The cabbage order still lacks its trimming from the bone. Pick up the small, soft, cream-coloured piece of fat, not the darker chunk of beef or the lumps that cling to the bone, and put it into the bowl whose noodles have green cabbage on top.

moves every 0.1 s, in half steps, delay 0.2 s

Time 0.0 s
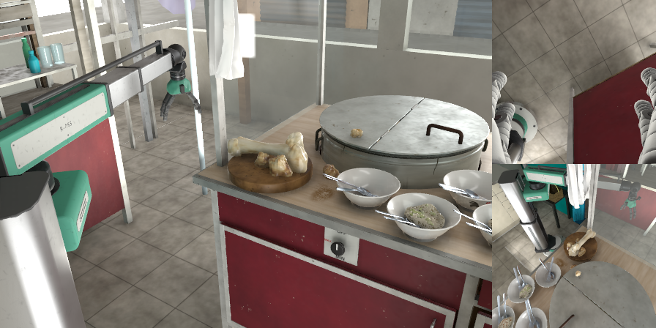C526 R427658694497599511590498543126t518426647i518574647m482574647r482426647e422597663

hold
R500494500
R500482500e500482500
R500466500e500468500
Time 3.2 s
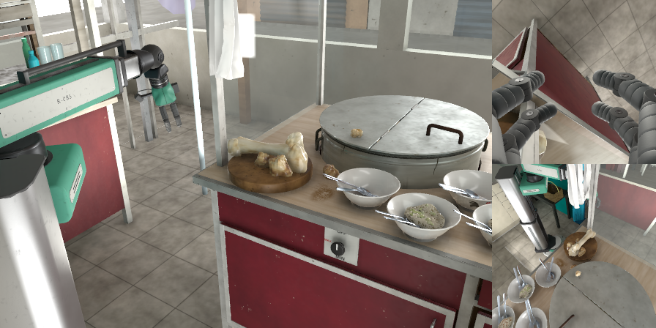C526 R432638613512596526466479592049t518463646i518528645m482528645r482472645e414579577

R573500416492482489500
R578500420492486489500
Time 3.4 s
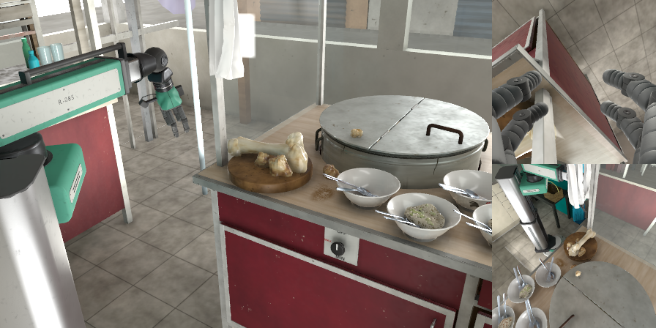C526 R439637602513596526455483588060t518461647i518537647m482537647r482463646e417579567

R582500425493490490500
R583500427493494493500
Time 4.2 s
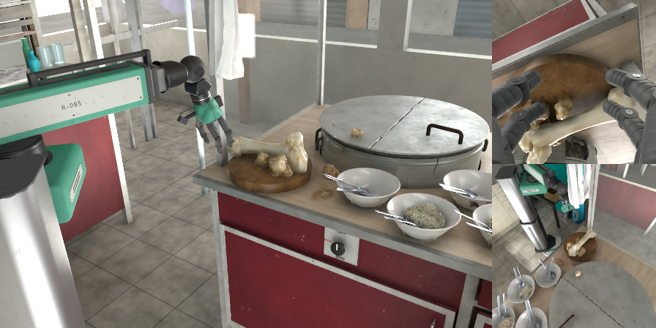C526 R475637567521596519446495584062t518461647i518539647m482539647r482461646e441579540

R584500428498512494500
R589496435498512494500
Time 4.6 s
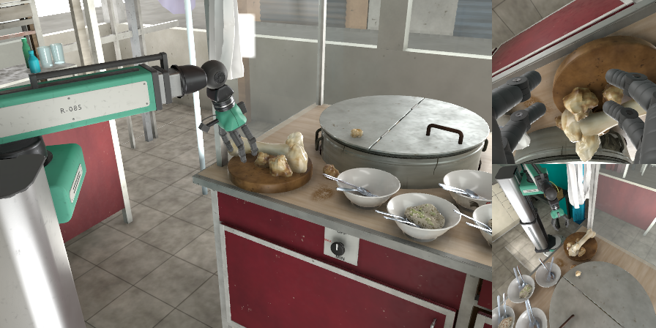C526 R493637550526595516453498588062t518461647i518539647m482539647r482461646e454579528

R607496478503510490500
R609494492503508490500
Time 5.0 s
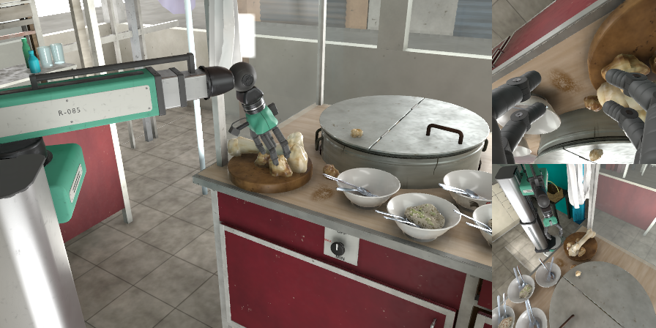C526 R517636542533593516460499592062t518461647i518539647m482539647r482461646e471579523

R608494529501502492500
R604494539501500494500
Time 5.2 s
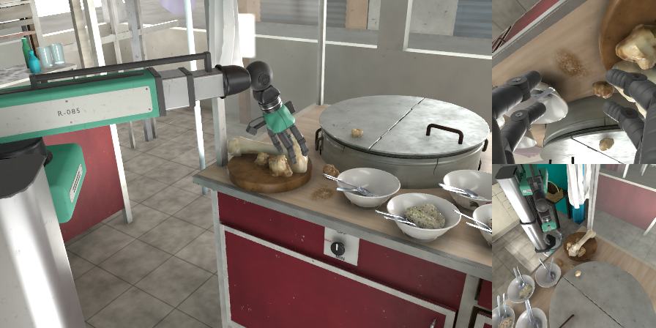C526 R529635543536592516461499592062t518461647i518539647m482539647r482461646e481579523

R597496554501498494500
R589496567501498494500
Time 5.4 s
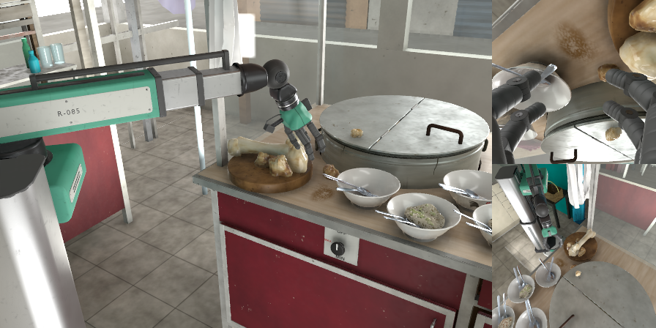C526 R541634547539591516462500592062t518461647i518539647m482539647r482461646e492579526

R579498577502496496500
R570498582502492499500
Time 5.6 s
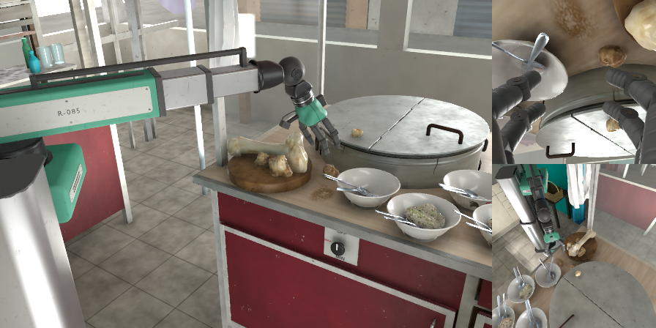C526 R552634553540590517461500592062t518461647i518539647m482539647r482461646e502578532

R559498583502492499500
R548498579502494499500
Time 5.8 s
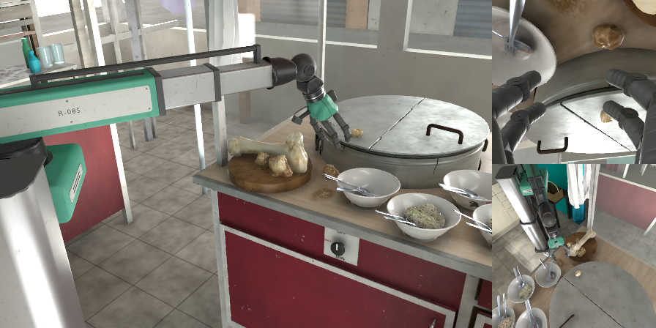C526 R561634562541590518459500591062t518461647i518539647m482539647r482461646e511579539

R535498566502494499500
R525498553
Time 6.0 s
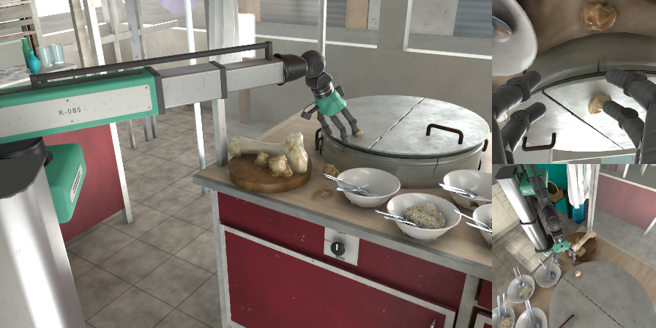C526 R567634572540589520457500590062t518461647i518539647m482539647r482461646e518579547

R517498537500496500500
R510500525
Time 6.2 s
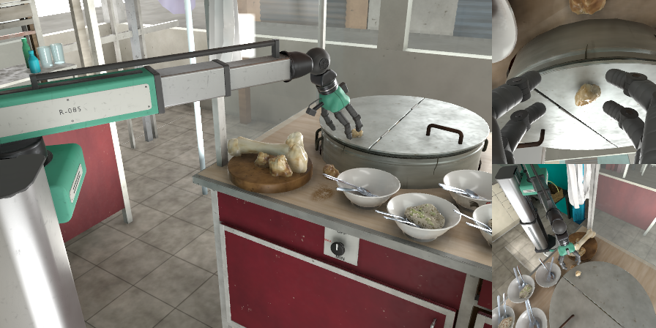C526 R570634579540589521455500589062t518461647i518539647m482539647r482461646e523579553

R504500512
hold
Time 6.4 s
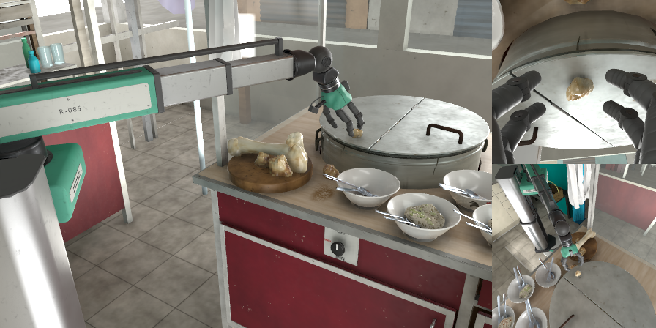C526 R572633582540589521454500589062t518461647i518539647m482539647r482461646e525578557

hold
hold
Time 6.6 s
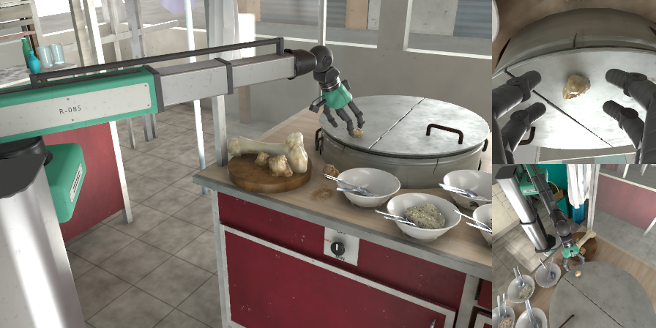C526 R572633583540589521454500589062t518461647i518539647m482539647r482461646e526578559

hold
R502508499e499510498
R502520499e500520500
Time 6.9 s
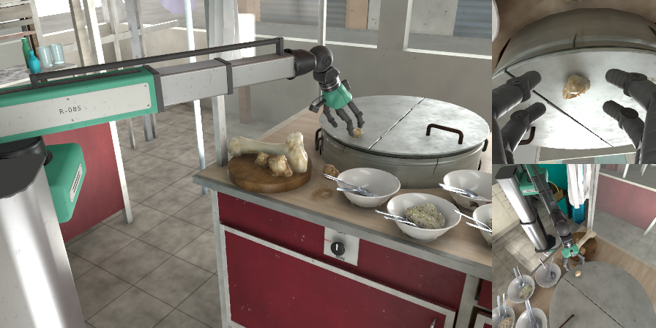C526 R572633583540589521454500589062t518461647i518539647m482539647r482461646e526578559

R500524500e498524501
Re498514501
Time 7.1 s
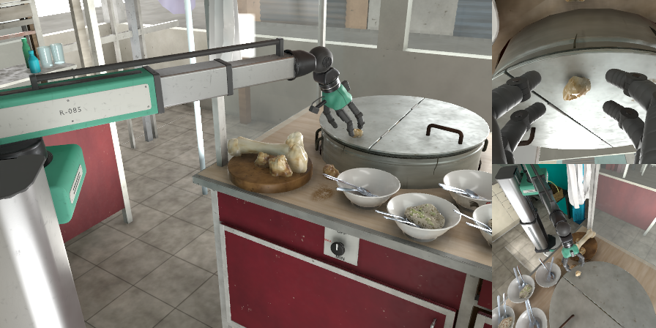C526 R572635583540589521454500589062t518461647i518539647m482539647r482461646e526579559

hold
hold
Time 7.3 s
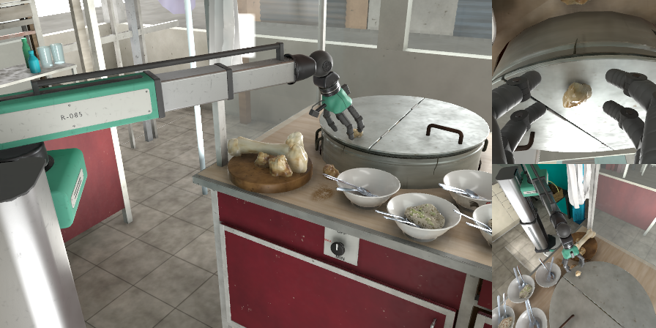C526 R572637583540589521454500589062t518461647i518539647m482539647r482461646e526582559

hold
R513504508498500501500
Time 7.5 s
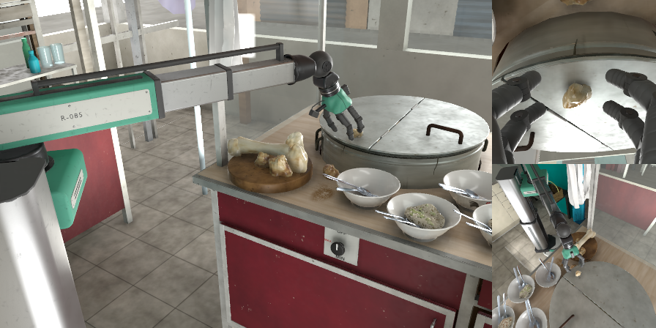C526 R572637583540589521454500589062t518461647i518539647m482539647r482461646e526582559

R527506518496500505500
R540510526495500511500
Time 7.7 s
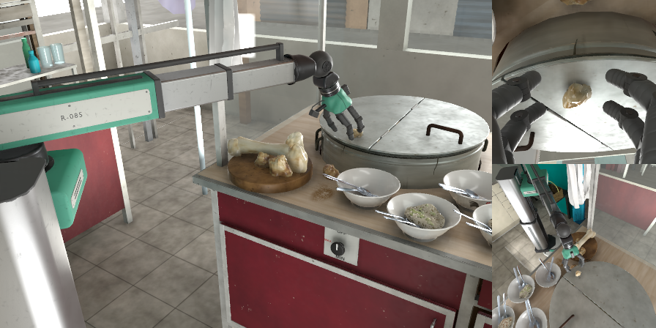C526 R573637583540589521454500589062t518461647i518539647m482539647r482461646e526582559

R547514528493500515500
R542514524492500516500
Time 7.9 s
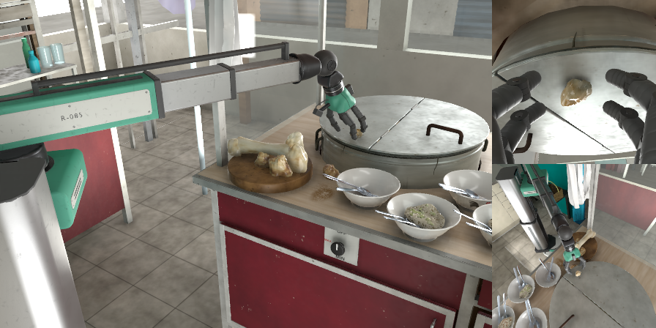C526 R576638586537591519454500589062t518461647i518539647m482539647r482461646e529582561

R533512519492500516500
R520508511494500512500
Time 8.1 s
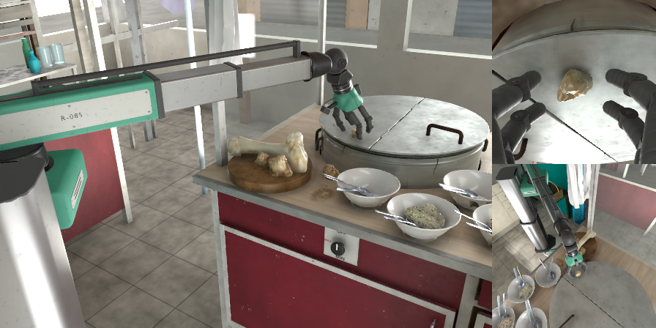C526 R581640589532593517454500589062t518461647i518539647m482539647r482461646e537582566

R512506506496500508500
hold
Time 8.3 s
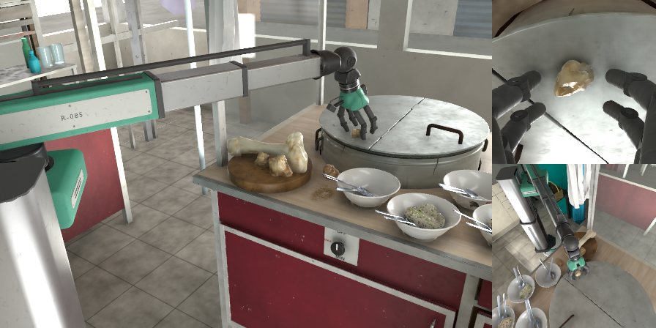C526 R584641591527595514454500589062t518461647i518539647m482539647r482461646e545582570

hold
hold
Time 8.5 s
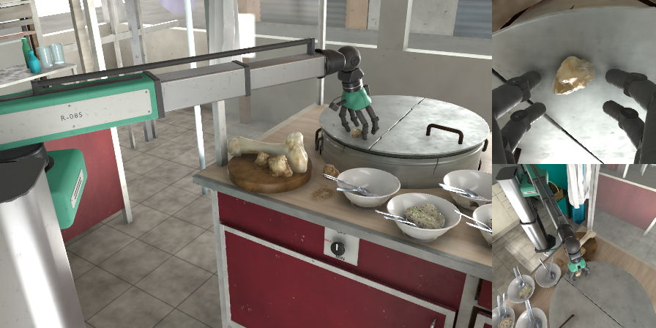C526 R585641591524596513454500589062t518461647i518539647m482539647r482461646e548582571

Rt500509500i500492500m500492500r500508500
Rt500512500i500488500m500488500r500512500
Rt500512500m500488500r500512500
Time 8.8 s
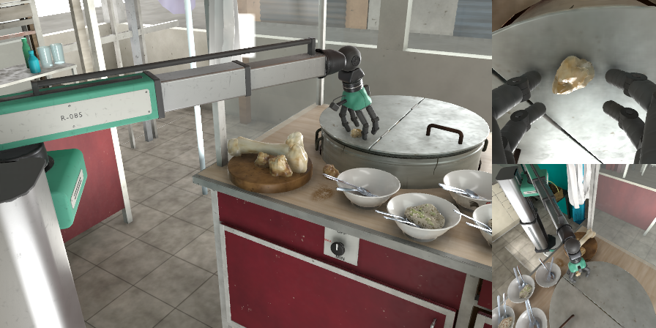C526 R585641591524596513454500589062t518461647i518539646m482539647r482461646e548582571

Rt500513500i500488500m500488500r500512500
Rt500513500i500488500m500487500r500512500
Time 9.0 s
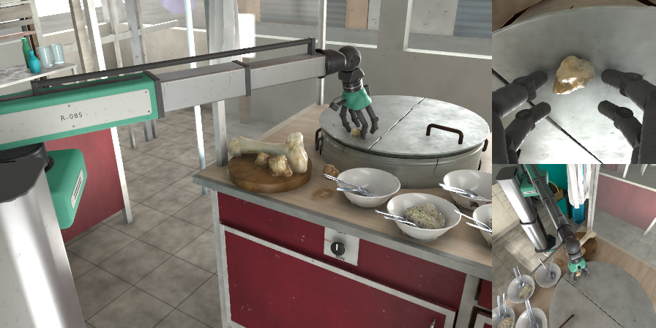C526 R585641591524596513454500589047t518469647i518532647m482531647r482469646e548582571

Rt500511500i500488500m500489500r500511500
R501502502t500506500i500495500m500494500r500505500
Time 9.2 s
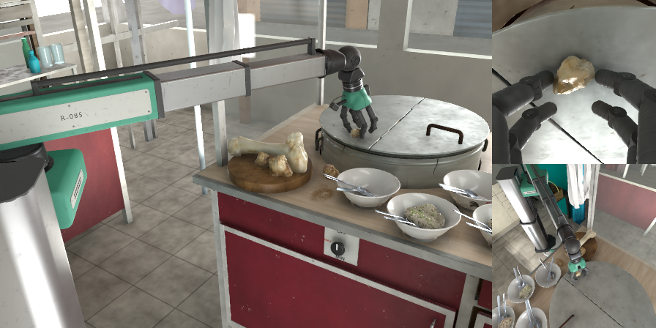C526 R585641591524596513454500589035t518475647i518527647m482525647r482475646e548582571

Rt500505499i500494499m500496499r500504500
Ri500493499
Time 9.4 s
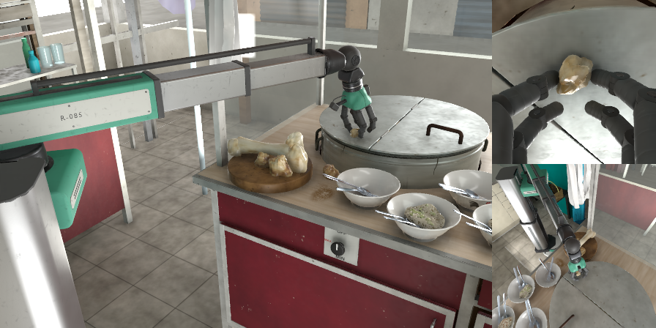C526 R585641591524596513454500589027t518480648i518523647m482518647r482482646e548582571

Ri500494500m500499500
hold
Ri500494499
Ri500496499m500497499r500502499
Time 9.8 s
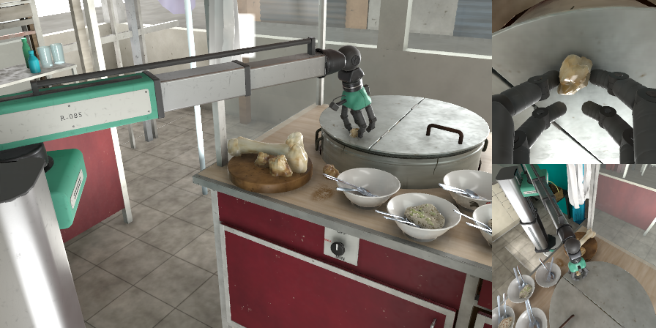C526 R585641591524596513454500589025t518481647i518522647m482516646r482484646e548582572

Rt500507498i500491498m500493498r500507498
hold
Ri500492498m500495498
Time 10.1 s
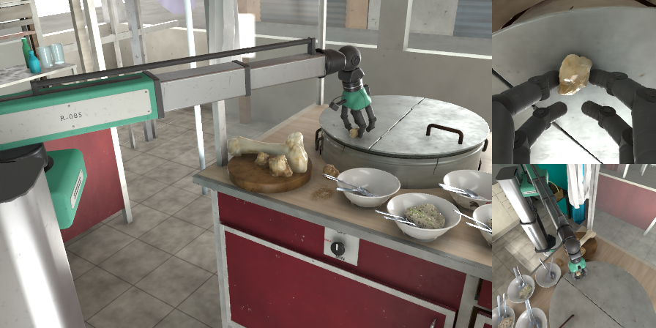C526 R585641591524596513454500589025t518481647i518522647m482515646r482485646e548582572

Ri500492498m500497499r500503499
hold
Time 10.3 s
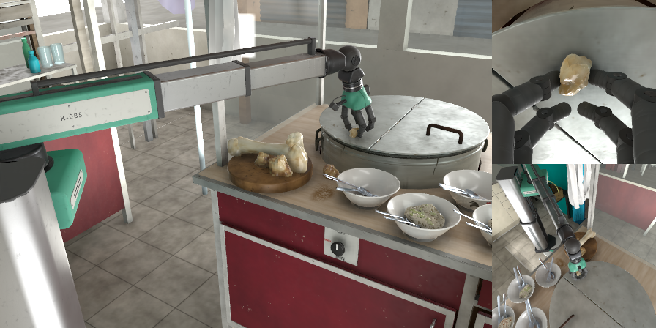C526 R585641591524596513454500589022t518483647i518520647m482510645r482490645e548582572

hold
R503498500
R503488500e499488498
R500478500e499478498
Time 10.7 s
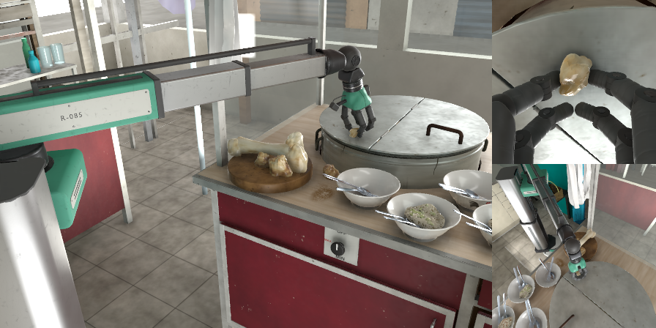C526 R585641591524596513454500589020t518484647i518520646m482508644r482492644e548582572

R497478500i500494499m500501501r500499501e499478498
hold
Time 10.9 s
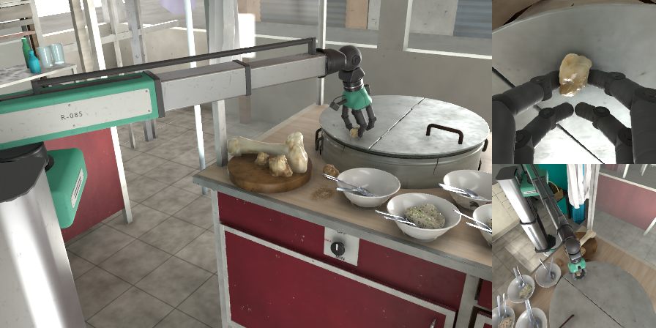C526 R586640591524596513454500589019t518484647i518519646m482508644r482492644e548581572

hold
hold
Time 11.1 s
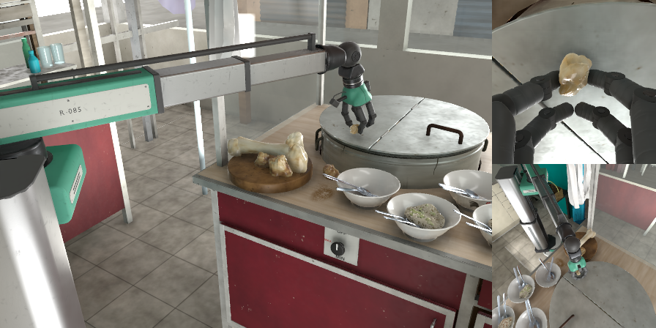C526 R585638591524596513454500589019t518484647i518519646m482508644r482491644e548579571

Ri500495498
Rt500503499m500501500r500499500
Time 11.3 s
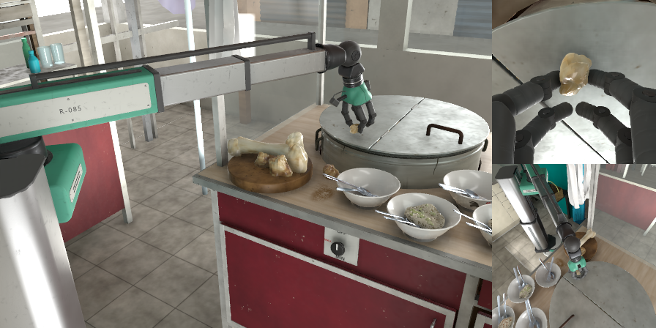C526 R585638591524596513454500589019t518484647i518519647m482509645r482490645e548579571

R503498493i500496499m500502501r500498501
R507496475504502495500i500497500
R512494455505504489500
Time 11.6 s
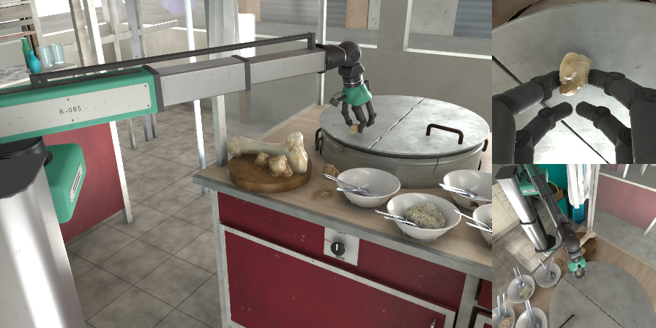C526 R585638591524596513454500589019t518484647i518519647m482509645r482490645e548579571

R516492432505508489500t500502500i500497499m500501500r500499500
R524492417505510489500m500501500r500499500
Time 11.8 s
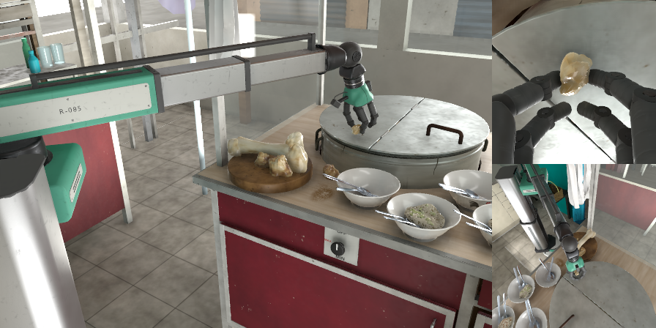C526 R586637587527595514455500589021t518484647i518520647m482511646r482489646e548578569

R528492404504512492500
R529494399503514493500
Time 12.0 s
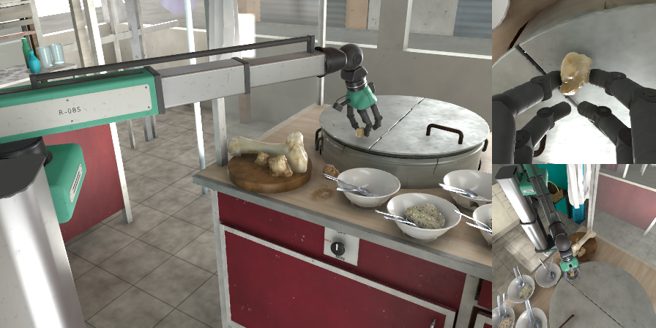C526 R589636579532594515458500591021t518483647i518520648m482511646r482489646e547579562

R531496398501514494500
R531500398500512497500
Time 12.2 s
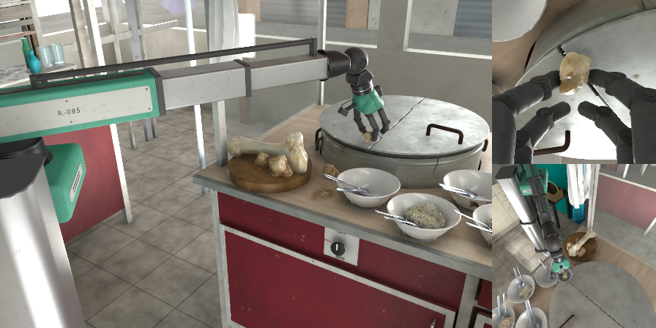C526 R592635568535593515462500592022t518483647i518520647m482511646r482488646e547578552

R532500396500512500500
R532500396498514501500
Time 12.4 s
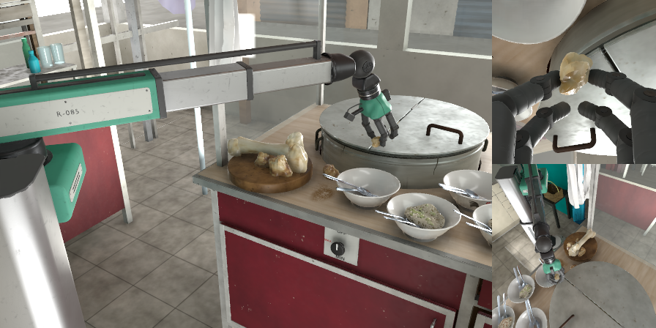C526 R596635556537592513467500594022t518483647i518520647m482512646r482488646e549578542

R533500398498514501500m500501500
R532502399498512501500
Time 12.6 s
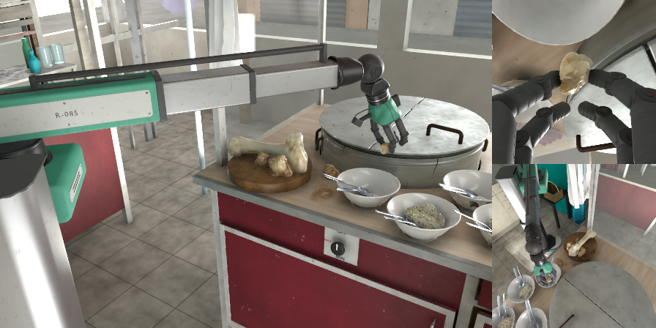C526 R599635545537592512471500596022t518483647i518520647m482512646r482488646e551578533

R531504398500512503500
R530504400500512503500
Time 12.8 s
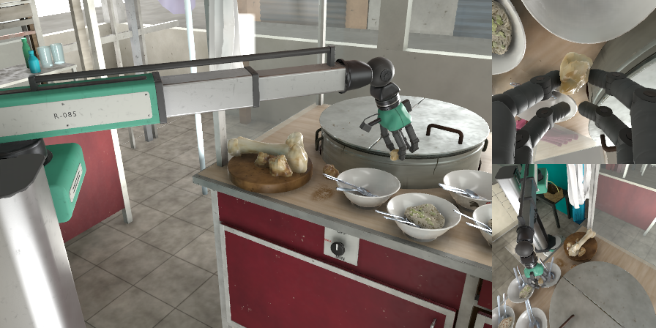C526 R603635533538592509476500597022t518483647i518520647m482512646r482488646e555578524

R529502409498512504500
R524502419498512504500
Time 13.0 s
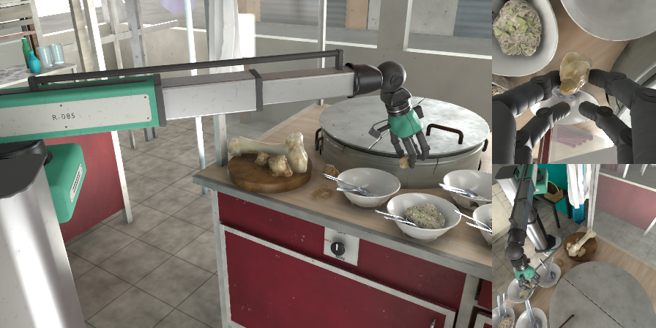C526 R606636522537593508481499598022t518483647i518520647m482512646r482488646e558578515

R520502435500508503500
R516504450500506503500
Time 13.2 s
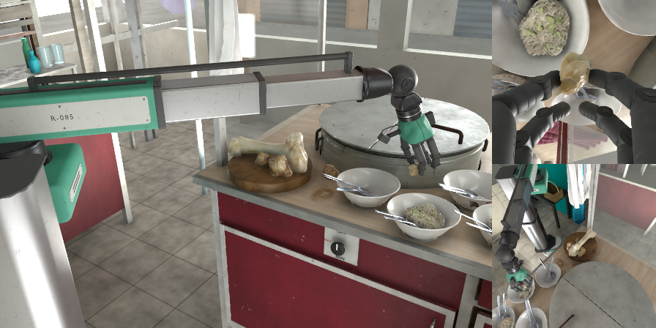C526 R609636512536593506485500599022t518483647i518520647m482512646r482488646e562578507

R510502466
R507502478498504501500
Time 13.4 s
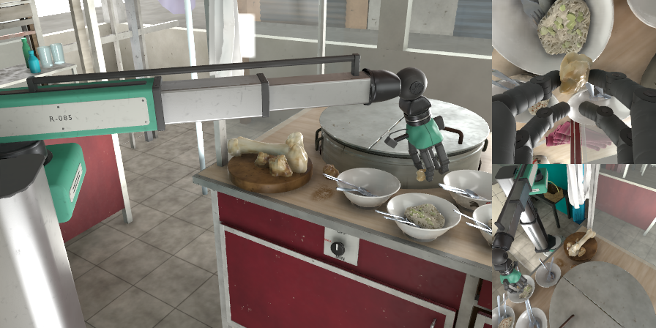C526 R611636505535594505488499599022t518483647i518520647m482512646r482488646e564578500

R503500490
hold
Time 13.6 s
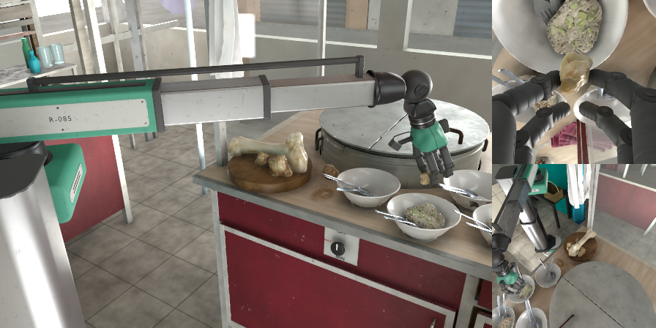C526 R612636502534594504489500599022t518483647i518520647m482512646r482488646e566579497

hold
hold
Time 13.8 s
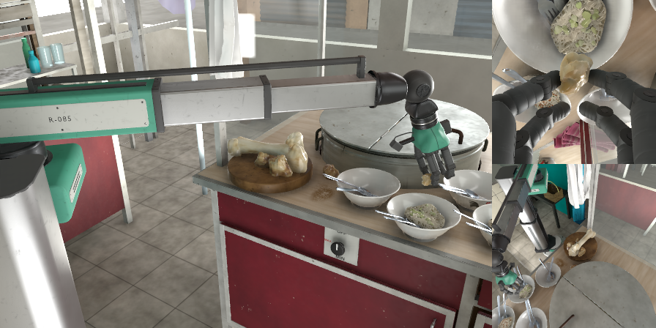C526 R613636501534594503490500600022t518483647i518520647m482512646r482488646e567579496

hold
R500506500
R500518500e500518500
R500534500e502532499
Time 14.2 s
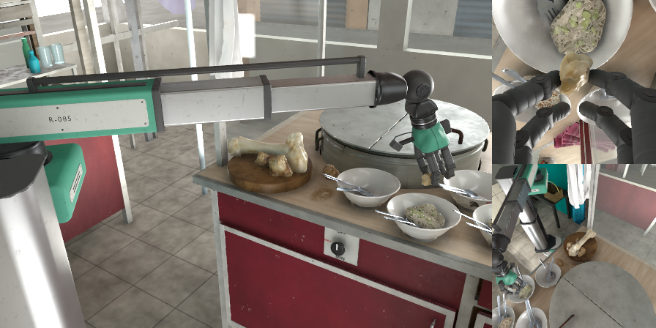C526 R612636501534594503490500600022t518483647i518520647m482512646r482488646e567579496

R500546500e503542500
R500556500e507544500
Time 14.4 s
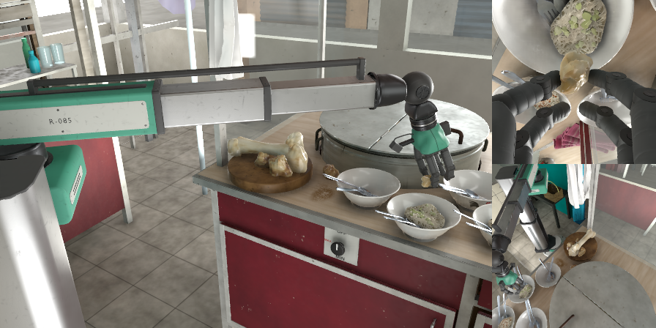C526 R612638501534594503490500600022t518483647i518520647m482512646r482488646e567580496

R500556500e507544500
R500556500e504542499
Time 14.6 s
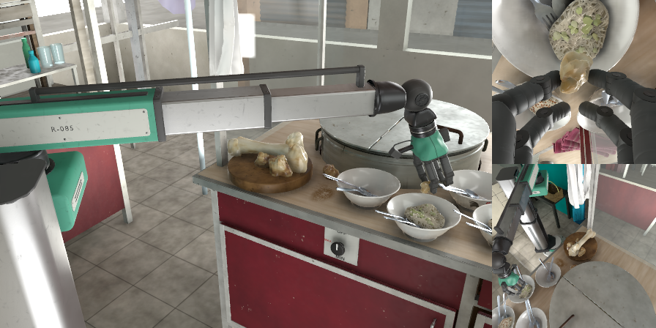C526 R612643501534594503490500600022t518483647i518520647m482512646r482488646e567585496

R500554500e502542499
R500552500e500542500
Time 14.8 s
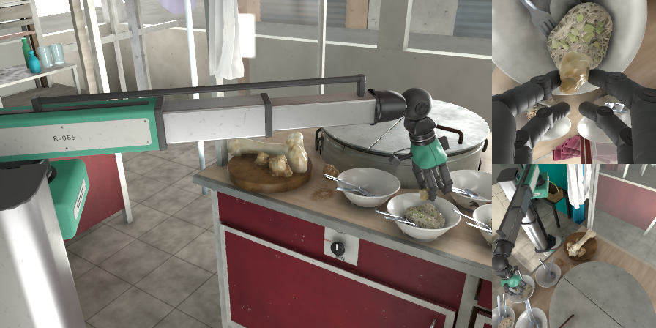C526 R612648501533594503490500600022t518483647i518520647m482512646r482488646e567590496

R500546500e497542500
R500534500e494538499
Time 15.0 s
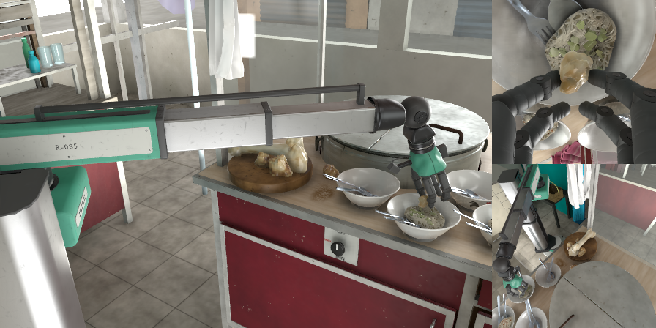C526 R612653501533595503490500600022t518483647i518520647m482512646r482488646e567595496

R500516500e497518500
hold
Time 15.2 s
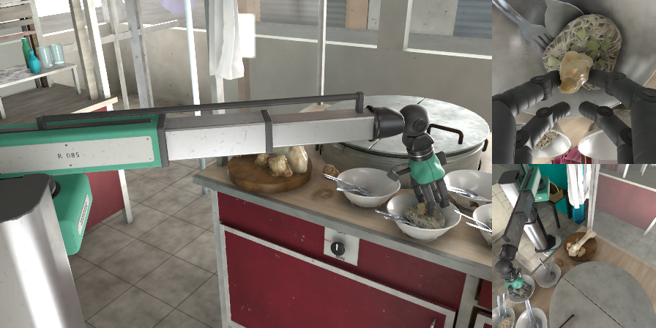C526 R612658501533594503490500600022t518483647i518520647m482512646r482488646e567600496

hold
Rt501501499i500498499m500502500r500497500
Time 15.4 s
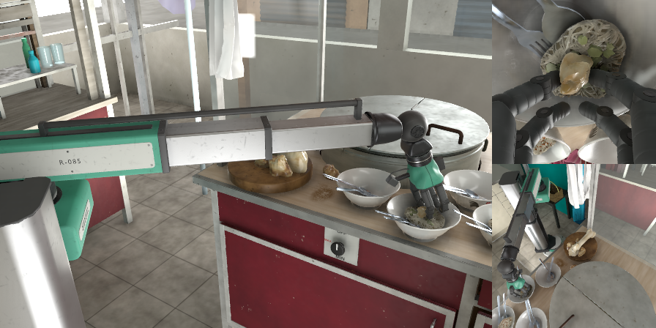C526 R613660501534594503490500600022t518483647i518520647m482512646r482488646e567603496

Rt501494500i500504500m500509501r500490501
Rt500487500i500510500m500517501r500482501
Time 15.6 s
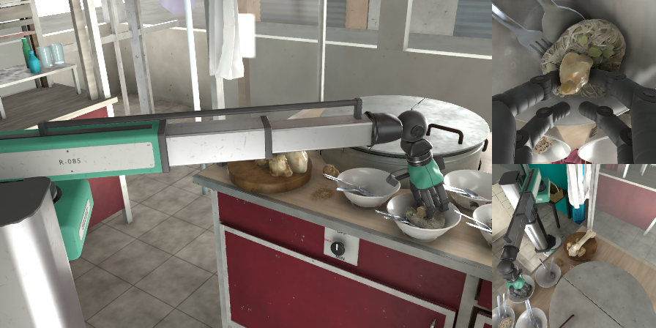C526 R612660501534594503490500600022t518483647i518520647m482512646r482488646e567602496

Rt500486499i500511499m500518500r500482500
Rt500489499i500509499r500487500
